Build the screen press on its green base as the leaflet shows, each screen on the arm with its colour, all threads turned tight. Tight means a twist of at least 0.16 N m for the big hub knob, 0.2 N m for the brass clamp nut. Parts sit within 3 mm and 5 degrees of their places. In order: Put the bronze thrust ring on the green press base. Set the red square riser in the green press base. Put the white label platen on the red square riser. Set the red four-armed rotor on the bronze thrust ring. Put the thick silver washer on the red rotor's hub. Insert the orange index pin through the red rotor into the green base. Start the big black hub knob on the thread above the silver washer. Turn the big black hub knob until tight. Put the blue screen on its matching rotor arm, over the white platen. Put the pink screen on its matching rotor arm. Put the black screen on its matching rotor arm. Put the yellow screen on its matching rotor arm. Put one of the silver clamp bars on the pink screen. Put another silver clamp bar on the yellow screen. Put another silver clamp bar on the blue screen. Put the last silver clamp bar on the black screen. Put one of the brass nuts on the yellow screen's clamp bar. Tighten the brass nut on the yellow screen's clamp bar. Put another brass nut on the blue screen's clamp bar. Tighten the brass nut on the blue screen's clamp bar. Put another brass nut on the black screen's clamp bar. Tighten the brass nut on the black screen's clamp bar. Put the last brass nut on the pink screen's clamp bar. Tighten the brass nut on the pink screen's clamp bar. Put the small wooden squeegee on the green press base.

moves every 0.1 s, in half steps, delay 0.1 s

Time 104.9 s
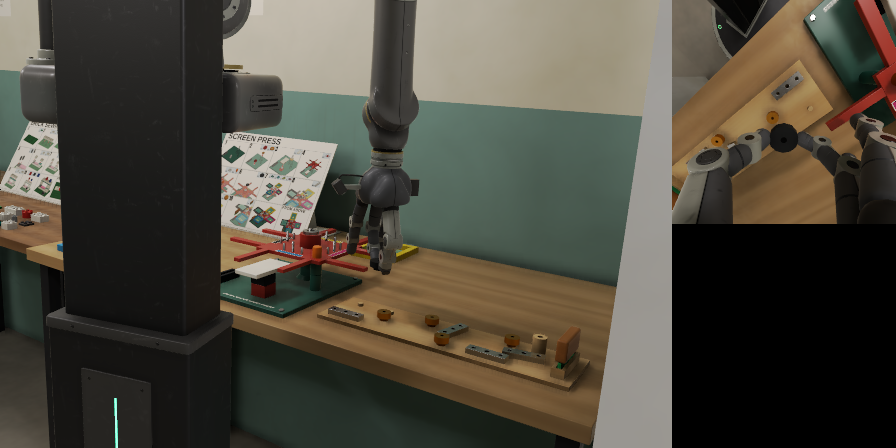C513 R525583555500600500468500595032t500471676i530595677m500526678r470594676e516416548

R449480582500424500500
R449480583500424500500
R449478583500424500500e435486548
R449478582500426500500e435486542
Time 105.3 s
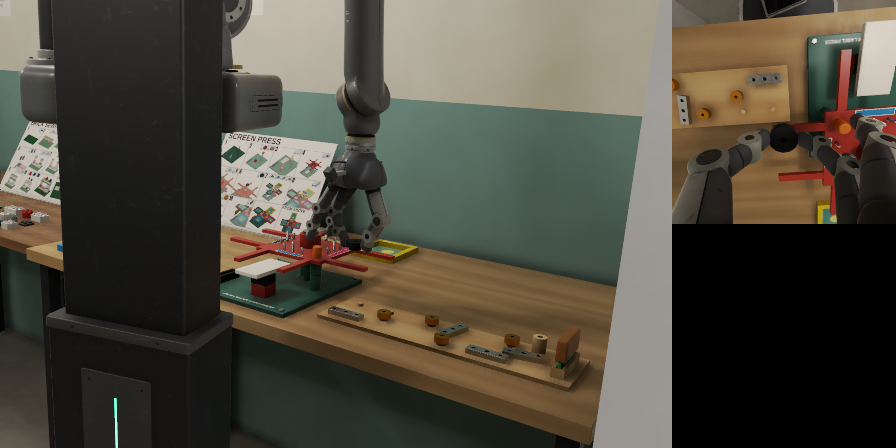C513 R513578573500600500420500560032t500471676i530595677m500526678r470594676e503412560

R449480582500426500500
R451480581500424500500
R451480581500424500500
R449482582500426500500
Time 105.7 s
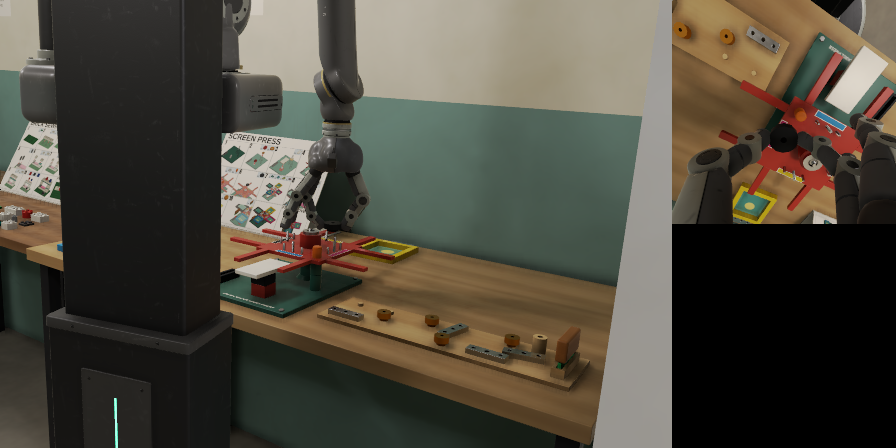C513 R502574591501600500400501505032t500471676i530595677m500526678r470594676e490409567

R450490579500428500500
R460504564501440502500
R476522538501460502500
R490526517502480499500
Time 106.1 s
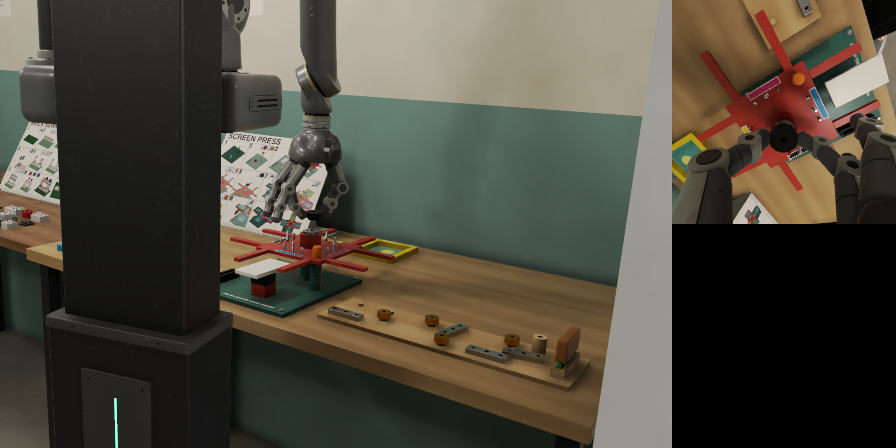C513 R492573606500600499410500457032t500471676i530595677m500526678r470594676e484411572

R497514505502492499500
hold
hold
hold
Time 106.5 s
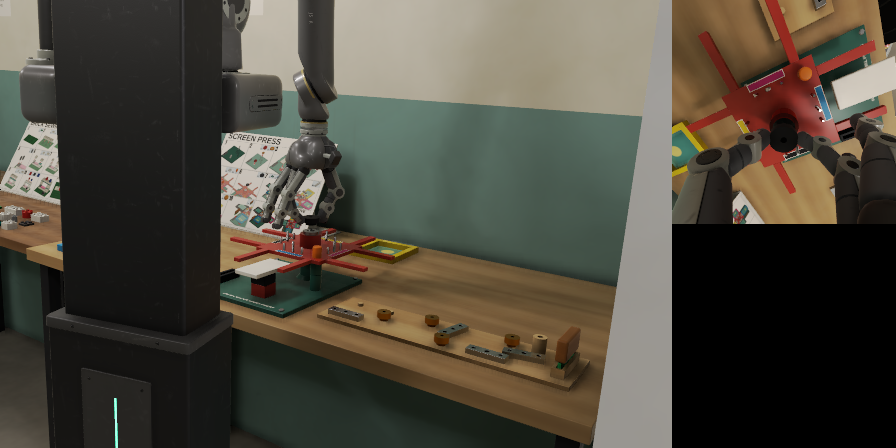C513 R491576608501600500413500451032t500471676i530595677m500526678r470594676e484414575

hold
hold
R499502498
R501506498498500501500
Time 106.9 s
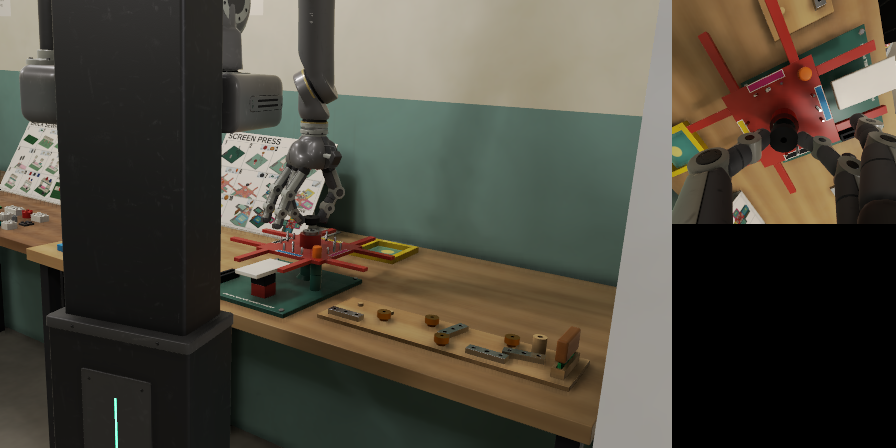C513 R491576608501600500413501451032t500471676i530595677m500526678r470594676e484414574

R499510498
R500512500
R500510500
R500510500
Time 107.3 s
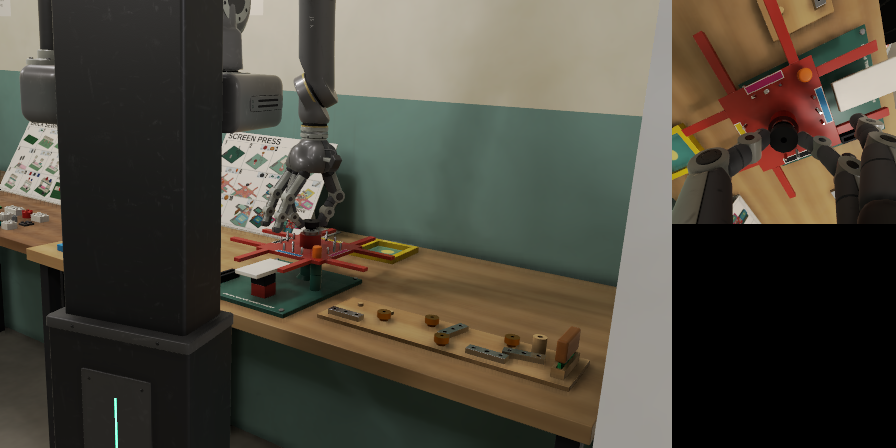C513 R491578607500600499413500451032t500471676i530595677m500526678r470594676e485415576

hold
R500498500
hold
hold
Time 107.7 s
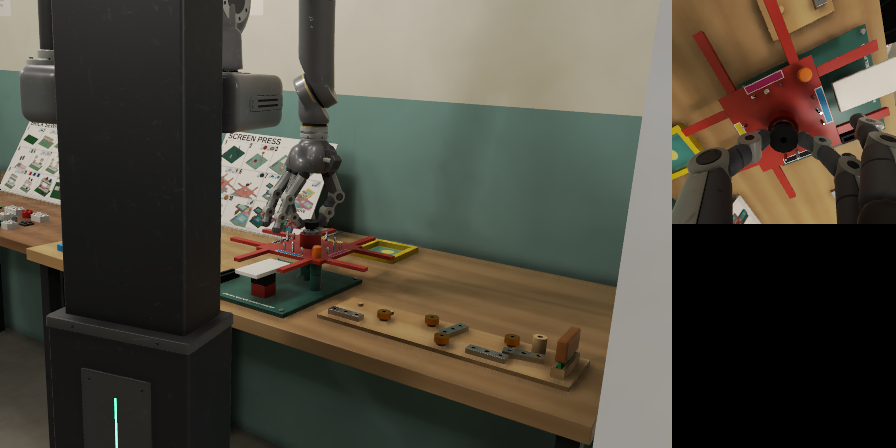C513 R491578607500600499413500451032t500471676i530595677m500526678r470594676e485415576

hold
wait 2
R501502502500548500500
R501502502500596500500
R501500502500612500500
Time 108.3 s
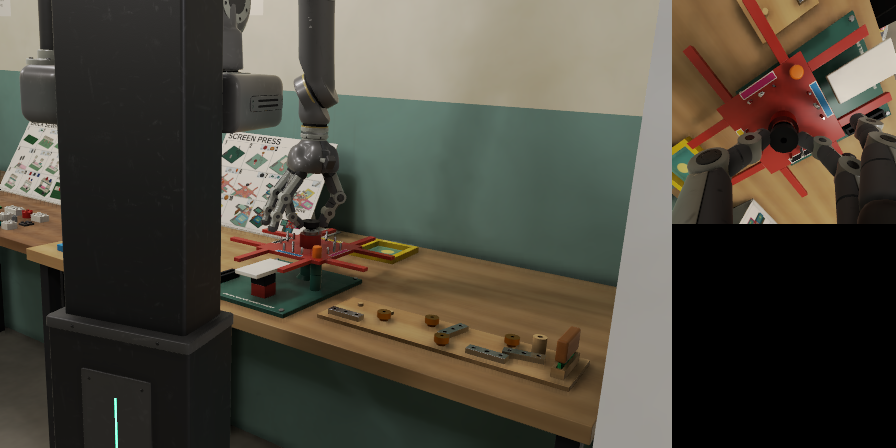C513 R491578607500600499403500475032t500471676i530595677m500526677r470594676e484415576

R502500501500612500500
R502502501500612500500
R503502503500612500500
R503500503500610500500e463502517
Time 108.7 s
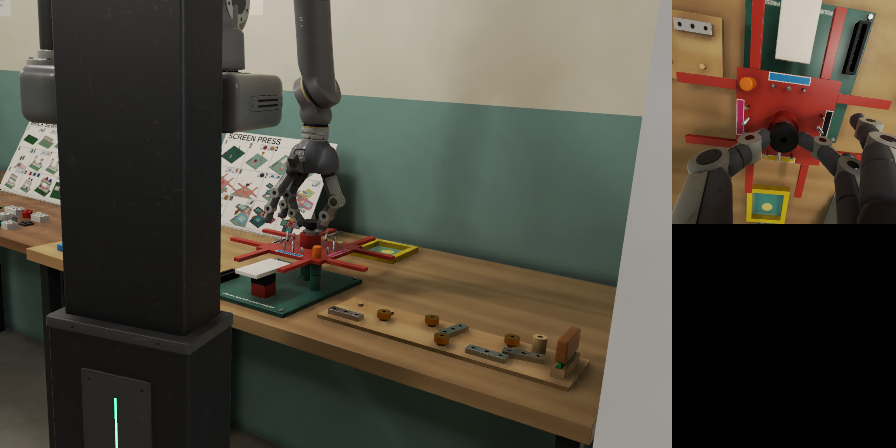C513 R491578607499600500418500558032t500471676i530595677m500526678r470594676e479415579

R502500501499610498500
R502502501499612498500
R504502501500610500500
R504500501500610500500
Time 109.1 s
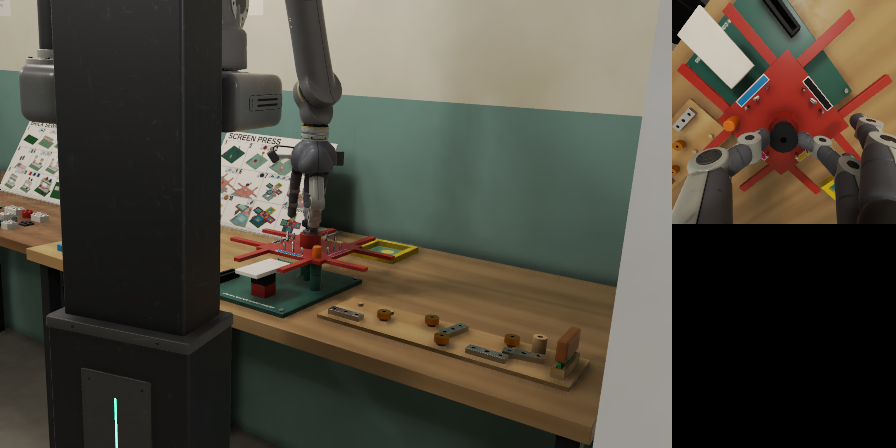C513 R491578607499600500491500600032t500471676i530595677m500526677r470594676e470416582

R504502501499612498500
R504502501499612498500
R504500499500612500500
R504502499500610500500
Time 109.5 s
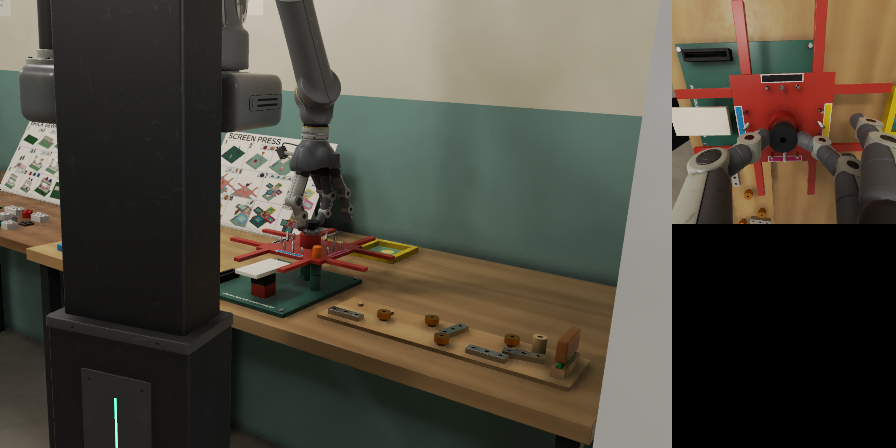C513 R491578607500600500570500571032t500470676i530595677m500526677r470594676e461418585

R504502499499610498500e441524519
R502500499499612498500
R501502498499612498500
R502502499500608500500
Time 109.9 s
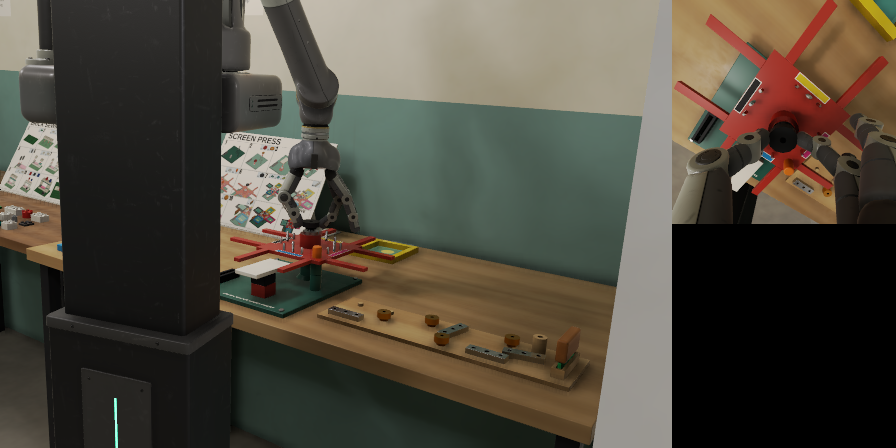C513 R491578607500600500600500492032t500470676i530595677m500525677r470594676e449422589

R502502499500606500500
R502502499499606498500
R500502500499606498500e443532510
R500502500500604500500
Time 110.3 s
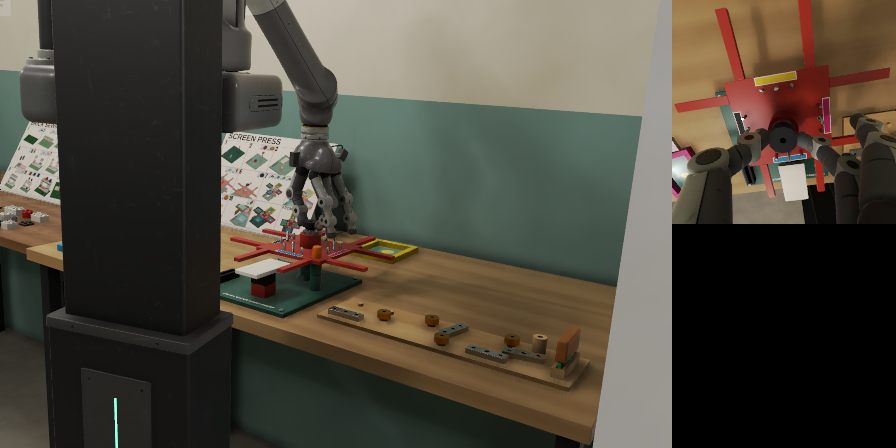C513 R491578607500600500562500421032t500470676i530595677m500525677r470594676e438427591

R502500499500602500500
R502502499500600500500
R500502500499600498500
R501500502499602498500e457536504
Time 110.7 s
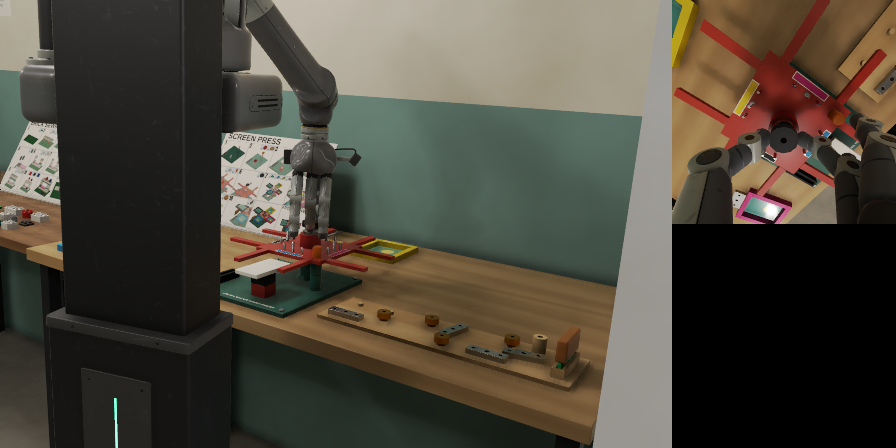C513 R491578607500600500487500401032t500471676i530595677m500526678r470594676e428434593

R502502501500602500500
R502502501500602500500t500506498m500490497
R501502502500600500500t500501500m500497500
R501502502500594500500t500498500m500501500
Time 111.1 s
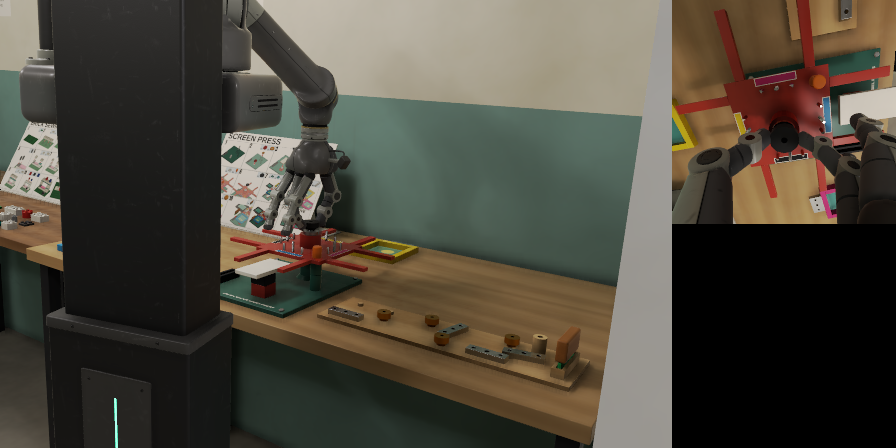C513 R491578607500600500420500439033t500471676i530595677m500528678r470594676e421441594

R501502502500558500500t500497500m500501500
Rt500496500m500502500
Rt500494500i500504498m500504500r500504498
Rt500494500i500516491m500505500r500515492
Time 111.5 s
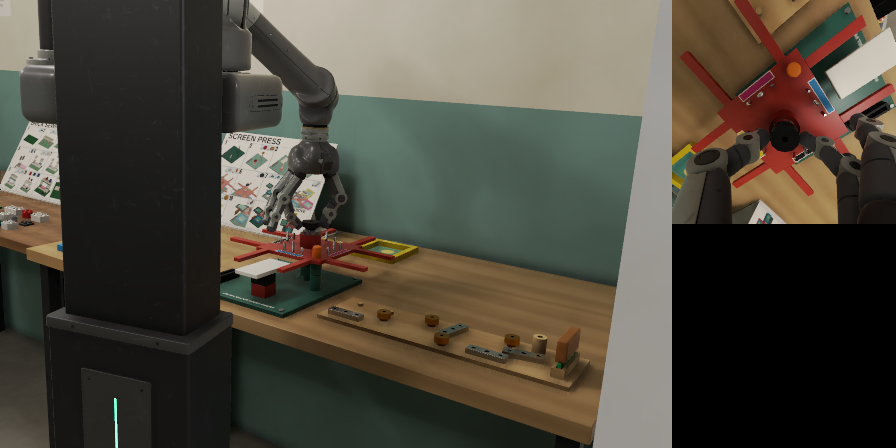C513 R491578608500600500404500471039t500468676i530595677m500531678r470594676e417445594

R499500498500498500500i500519489m500505500r500517491
R499498496500466500500i500519488m500502500r500520488e504494499
R500496494500426500500i500514490r500516489
R500496494500406500500i500510492r500511491
